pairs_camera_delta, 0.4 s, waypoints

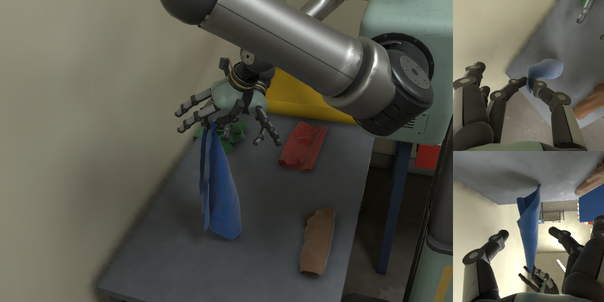R 45 -40 1370, -28 89 -36, 93 17 -31, 69, tips 0 -44 145, 23 102 129, 0 43 147, -23 102 129. L -33 -62 1106, -42 56 71, 89 10 45, 0, tips 0 7 145, 23 -78 145, 0 -8 148, -23 -78 145. Base. Camera 998, -7 -79 -61

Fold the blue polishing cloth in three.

R: position x=+0 y=+0 z=+0 grip=+1 thumb thumb_x=+0 thumb_y=+0 thumb_z=+0 index index_x=+0 index_y=+0 index_z=+0 middle middle_x=+0 middle_y=+0 middle_z=+0 ring ring_x=+0 ring_y=+0 ring_z=+0 | L: position x=-2 y=+0 z=-1 grip=+1 thumb thumb_x=+0 thumb_y=-20 thumb_z=-11 index index_x=+0 index_y=+0 index_z=+0 middle middle_x=+0 middle_y=+33 middle_z=-20 ring ring_x=+0 ring_y=+0 ring_z=+0 | base forward=+0 left=+0 turn_left=+0.0
